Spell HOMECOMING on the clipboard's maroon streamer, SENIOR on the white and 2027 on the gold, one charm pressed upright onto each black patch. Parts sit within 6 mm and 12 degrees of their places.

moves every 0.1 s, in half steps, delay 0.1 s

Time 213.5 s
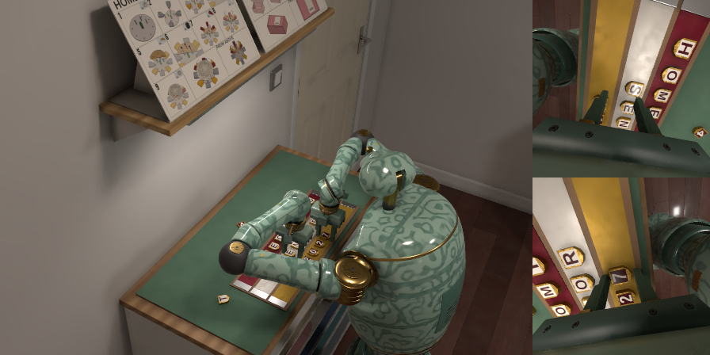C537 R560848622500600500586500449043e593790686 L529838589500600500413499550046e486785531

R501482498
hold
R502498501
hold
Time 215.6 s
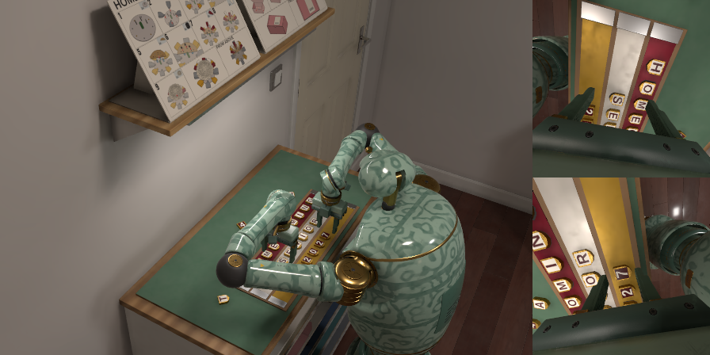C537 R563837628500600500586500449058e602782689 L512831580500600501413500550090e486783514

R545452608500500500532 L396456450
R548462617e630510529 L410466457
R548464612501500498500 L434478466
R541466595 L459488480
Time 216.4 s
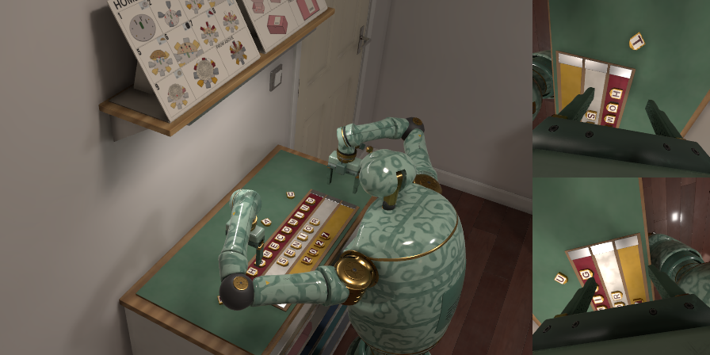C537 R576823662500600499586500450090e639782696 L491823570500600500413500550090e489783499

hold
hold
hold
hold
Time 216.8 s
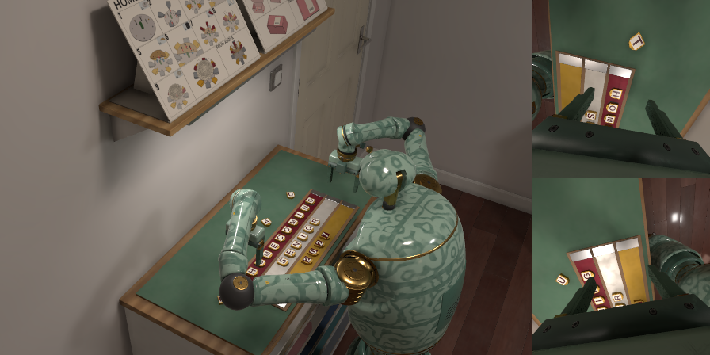C537 R576823663500600500586500449090e639782696 L491823570499600500413499550090e488783499

hold
hold
hold
hold
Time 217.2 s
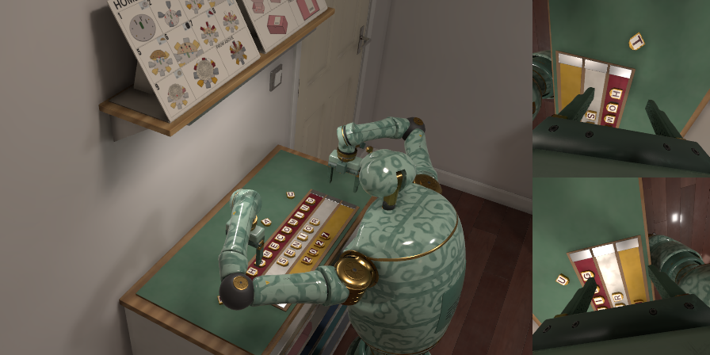C537 R576823663500600500586500449090e639782696 L491823570499600500413499550090e488783499

done
